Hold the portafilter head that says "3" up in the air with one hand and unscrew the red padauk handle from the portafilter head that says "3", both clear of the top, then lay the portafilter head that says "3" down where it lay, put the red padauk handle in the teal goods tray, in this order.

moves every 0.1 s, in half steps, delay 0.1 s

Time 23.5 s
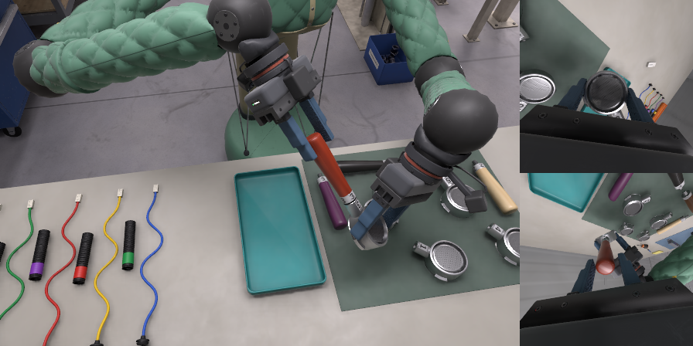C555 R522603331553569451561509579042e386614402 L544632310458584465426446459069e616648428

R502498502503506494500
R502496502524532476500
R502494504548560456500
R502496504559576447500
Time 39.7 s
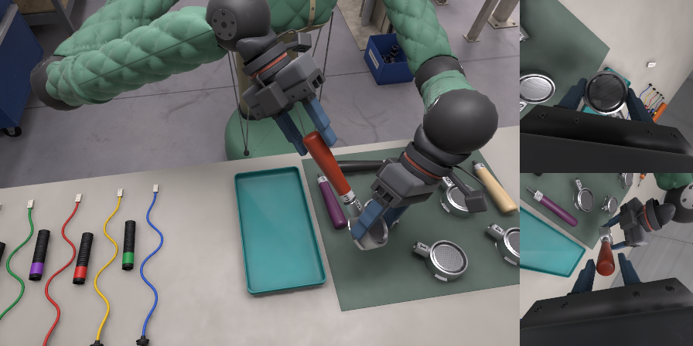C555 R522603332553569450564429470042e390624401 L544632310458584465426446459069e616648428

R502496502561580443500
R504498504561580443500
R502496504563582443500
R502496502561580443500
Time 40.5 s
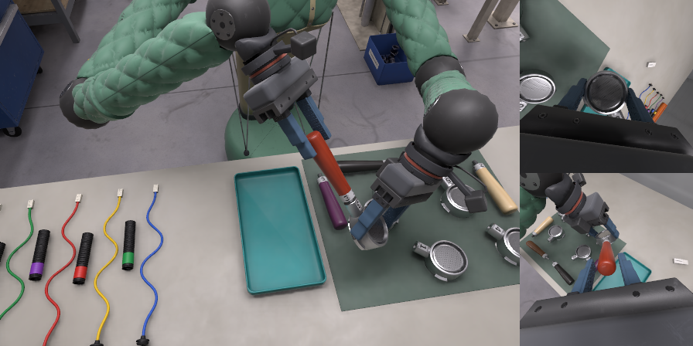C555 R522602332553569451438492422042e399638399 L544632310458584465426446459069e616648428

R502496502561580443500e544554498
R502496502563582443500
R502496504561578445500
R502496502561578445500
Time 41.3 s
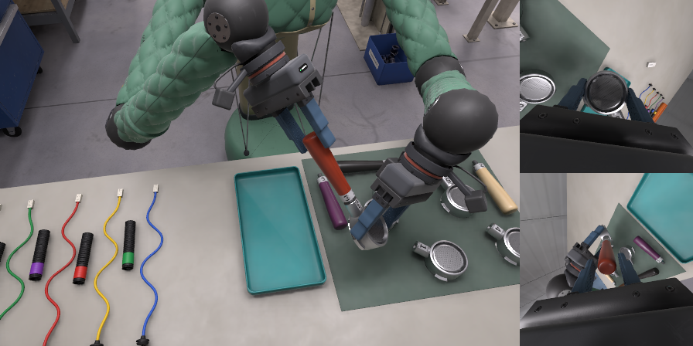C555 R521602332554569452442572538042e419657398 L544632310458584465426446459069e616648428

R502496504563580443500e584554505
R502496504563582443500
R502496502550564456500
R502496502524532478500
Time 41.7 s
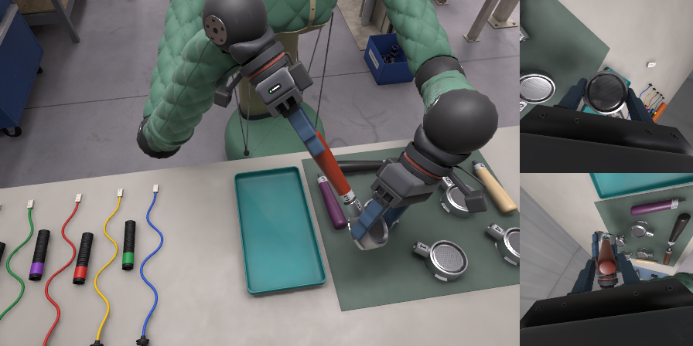C555 R521602332555568452516548586042e435668399 L544632310458584465426446459069e616648427

hold
hold
hold
R504496504500500500460
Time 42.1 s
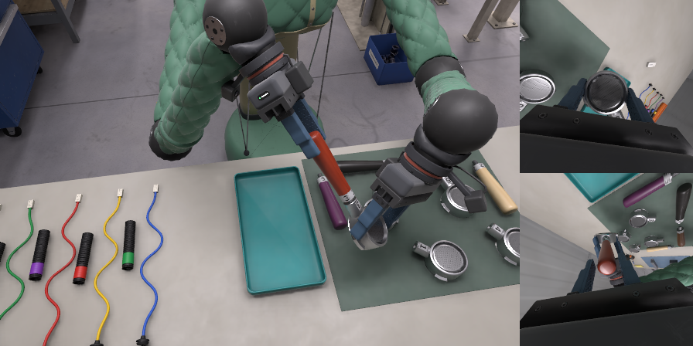C555 R521602332554568451532536587042e439670400 L544632310458584465426446460069e616648427

R504496502500500500460
R502496502500500500460
R500496502500500500467
R500496504
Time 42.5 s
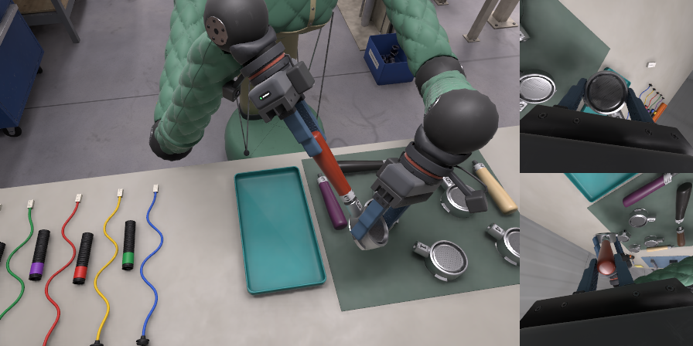C555 R522602332555568451532536587029e439670400 L544632310458584465426446459069e616648427

hold
R502496504485482513500
R502494504461452535500
R500494504443430551500
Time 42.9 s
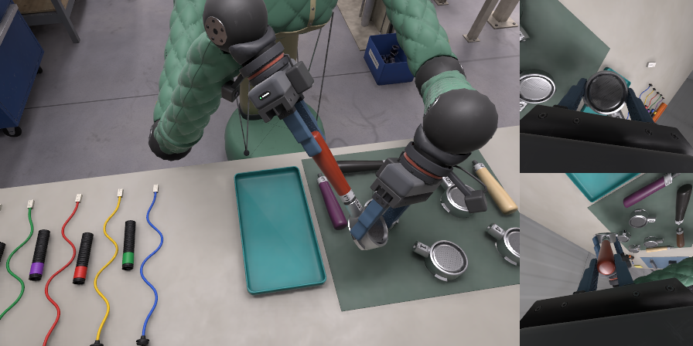C555 R522603332555568451527540587029e438670400 L544632310458584465426446459069e616648427

R500494504437422557500e424456498
R500496502435422557500
R502494502435422557500
R502494502433422557500
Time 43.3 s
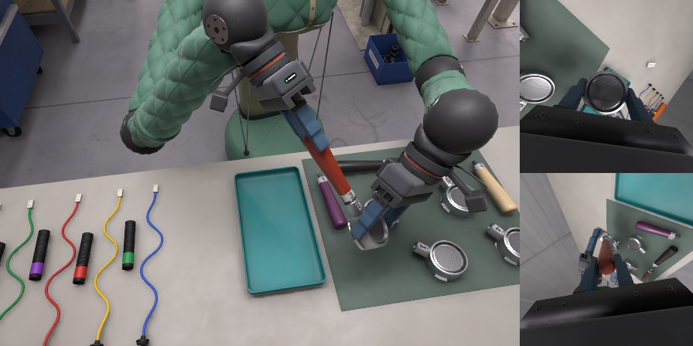C555 R522602332555569452464571560029e422660399 L544632310458584465426446459069e616648428

R500494502433420555500
R500494502433420555500
R502494502435422555500
R504494504435422555500e464466503
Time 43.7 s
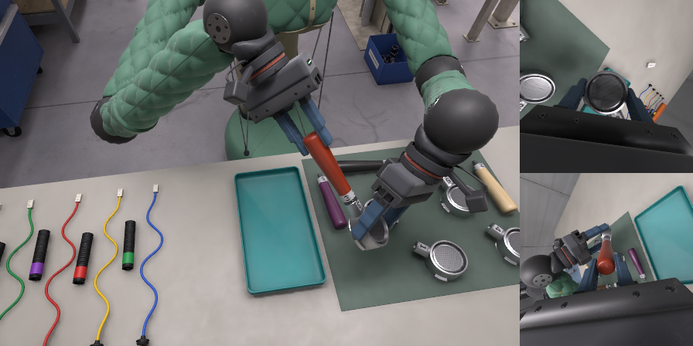C555 R521603332554569452419559493029e409649399 L544632310458584465427446459069e616648428

R502494504433418555500
R502494504435420553500
R502494502435418555500
R502494504435420555500
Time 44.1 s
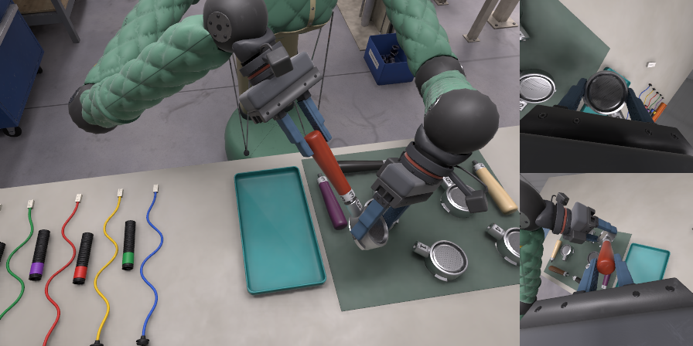C555 R521602332554568452428508431029e400640399 L544632310458584465427446459069e616648428

R502496504435418557500
R502494504435420557500
R502494504435420557500
R502494504435420555500
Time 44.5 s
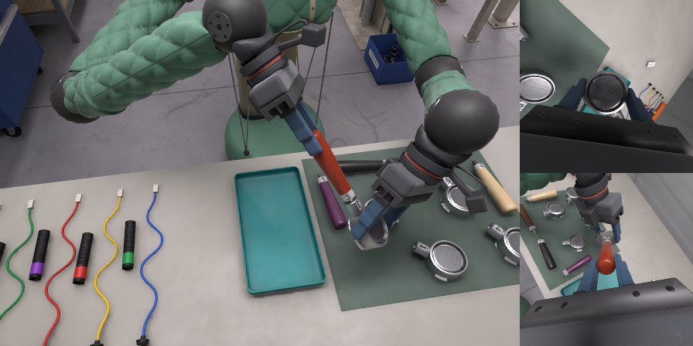C555 R521602332555568452485452414029e394632400 L544632310457583465427445460069e616648428

R502494502435422555500
R502494502435420557500
R502494502433420557500
R502494504433418557500
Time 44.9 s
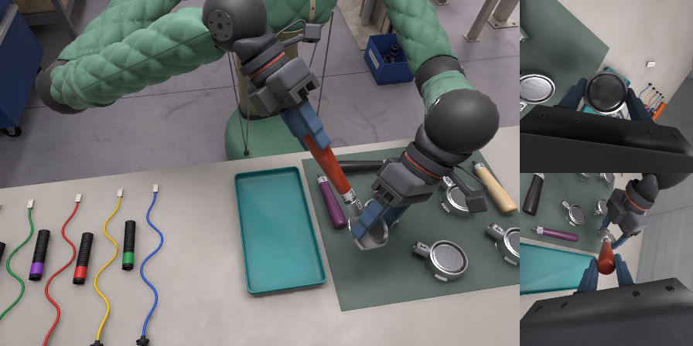C555 R521602332554569453551428453029e390625401 L544632310457583465426445460069e616648428

R502494504433420555500
R502494504433420555500
R502494504435420555500
R502494504435418555500
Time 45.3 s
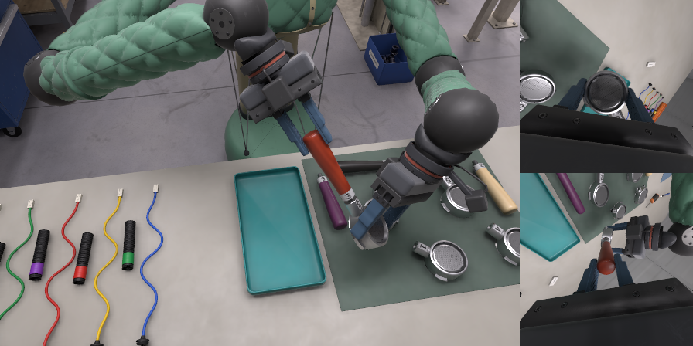C555 R521602332554569452583446515029e387619402 L544632310458583465426446460069e616648428

R502494502435418555500
R502494504448436542500
R502494504472466522500
hold
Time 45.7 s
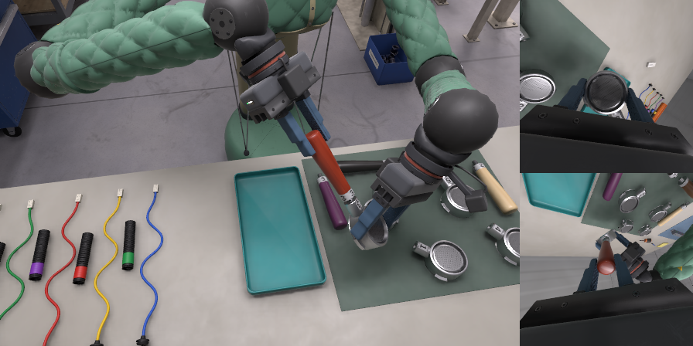C555 R521602332554569451565503576029e385614402 L544632310458584465426446459069e616648428

hold
R502496504500500498500
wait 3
R499494506
hold
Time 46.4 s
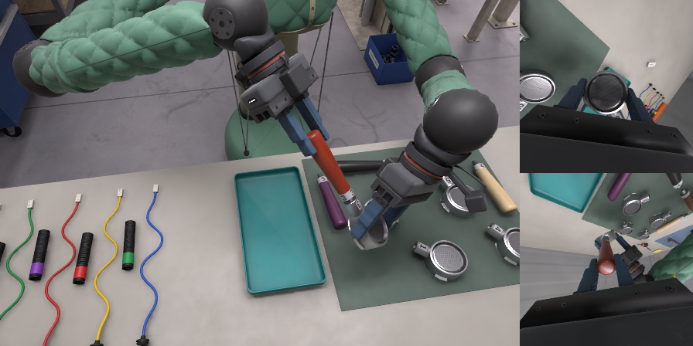C555 R521602332554569451561508579029e385614402 L544632310458584465426446460069e616648428

hold
hold
R502494504500500500513
hold
hold
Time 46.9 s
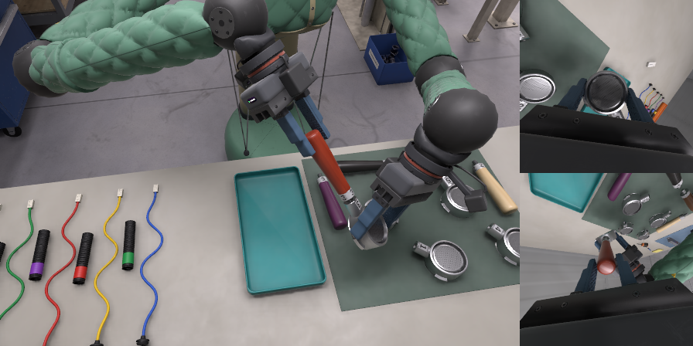C555 R521602332554569451561508578042e385614402 L544632310458584465426446460069e616648428

hold
R502498504513516487500
R502498502537546465500
R502498502557570449500
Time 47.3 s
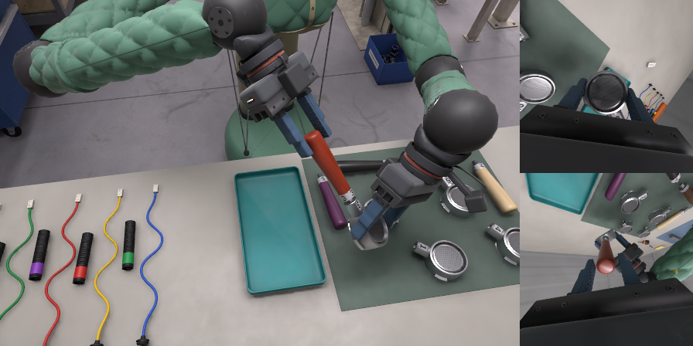C555 R521602332554568451568498573042e385614403 L544632310458584465426446459069e616648428

R502496502563578445500
R502496502563580443500
R502496502561580443500
R502496504561580443500
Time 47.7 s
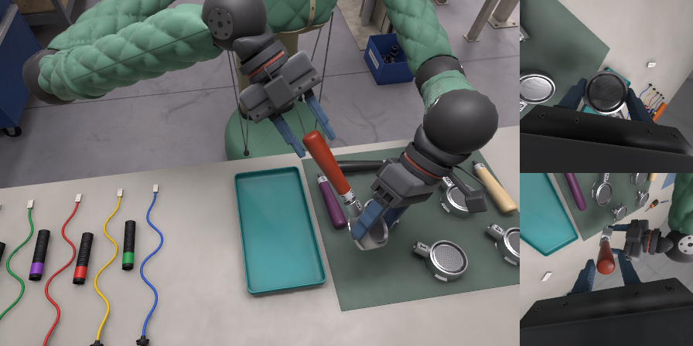C555 R521602332555568451582445515042e387619402 L544632310458584465426446459069e616648428

R502496504563580445500
R502498502563580443500
R502496502563580443500
R502496504563580443500
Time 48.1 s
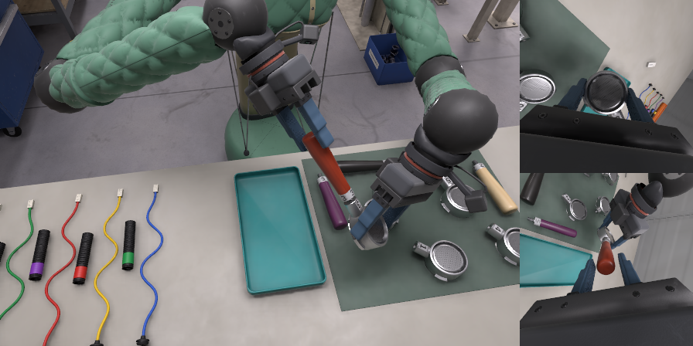C555 R521602332554568451550427454042e390625401 L544632310458584465426446460069e616648428

R502496504563580443500
R502498502561580445500
R502498502561580445500
R502496502563580443500
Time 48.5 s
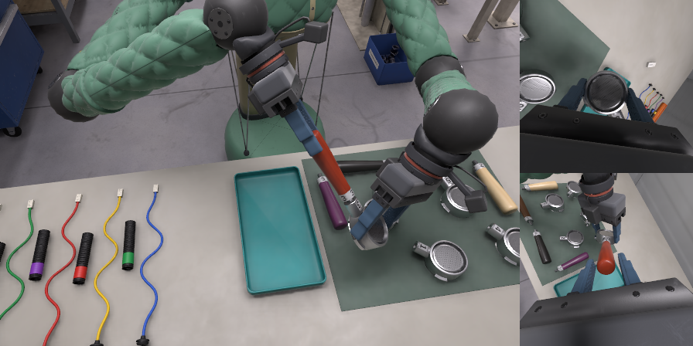C555 R521602332554569451484451414042e394632400 L544632310458584465426446459069e616648428

R502496502561580443500e539550495
R502496502563582443500
R502498504563580445500
R502498504563580443500
